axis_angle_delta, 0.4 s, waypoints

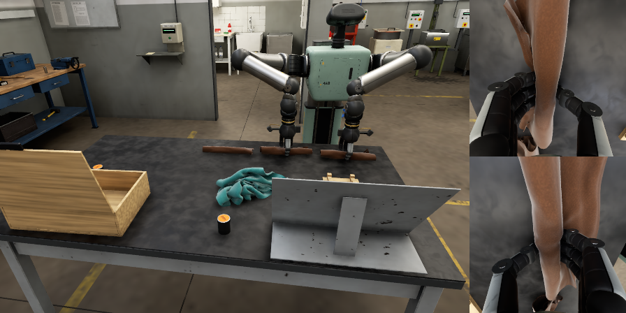R 447 -280 18, -1 1 -100, -100 0 1, 22, tips 0 -20 144, 23 19 146, 0 20 146, -23 20 146. L 488 -9 19, -4 1 -100, 100 -8 -4, 21, tips 0 17 144, 23 -22 146, 0 -21 146, -23 -19 146. Base. Camera 1741 -428 666, -88 -7 -46, -6 100 -3

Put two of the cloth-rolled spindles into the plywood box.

right position: 0.0 0.0 1.5; rotation: 0.10 -0.99 0.00 0.3; gripper: 0.7; thumb: 0.0 2.8 -1.4; index: 0.0 -1.5 -0.5; middle: 0.0 -1.4 -0.5; ring: 0.0 -1.5 -0.5
left position: 0.0 -0.1 1.5; rotation: -0.28 -0.96 0.08 0.5; gripper: 0.5; thumb: 0.0 -2.4 -1.2; index: 0.0 1.5 -0.4; middle: 0.0 1.5 -0.5; ring: 0.0 1.4 -0.4
base: 0.0 0.0 0.0
